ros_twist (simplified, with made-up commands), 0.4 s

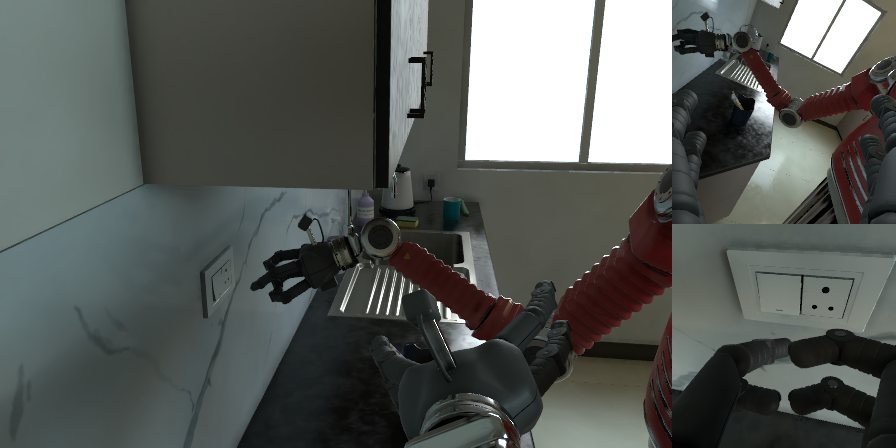R 671 -411 386, 92 20 -34, 21 -98 -1, 0, tips 0 0 147, 18 11 108, -18 11 108, -18 -11 108. L 329 87 556, -4 -100 -7, -91 0 41, 126, tips 18 74 147, 18 -74 147, -18 -74 147, -18 74 147. Camera 360 569 799, 16 -95 -28, -99 -17 -1

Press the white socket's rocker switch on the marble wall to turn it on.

right_twist: {linear: {x: 0.081, y: 0.034, z: -0.010}, angular: {x: 0.00, y: 0.00, z: 0.00}}
right_gripper: {position: 0.000}
right_thumb: {thumb_x: 0.000, thumb_y: 0.000, thumb_z: 0.000}
right_index: {index_x: 0.000, index_y: 0.000, index_z: 0.000}
right_middle: {middle_x: 0.000, middle_y: 0.000, middle_z: 0.000}
right_ring: {ring_x: 0.000, ring_y: 0.000, ring_z: 0.000}
left_twist: {linear: {x: 0.000, y: 0.000, z: 0.000}, angular: {x: 0.00, y: 0.00, z: 0.00}}
left_gripper: {position: 0.126}
left_thumb: {thumb_x: 0.000, thumb_y: 0.000, thumb_z: 0.000}
left_index: {index_x: 0.000, index_y: 0.000, index_z: 0.000}
left_middle: {middle_x: 0.000, middle_y: 0.000, middle_z: 0.000}
left_ring: {ring_x: 0.000, ring_y: 0.000, ring_z: 0.000}
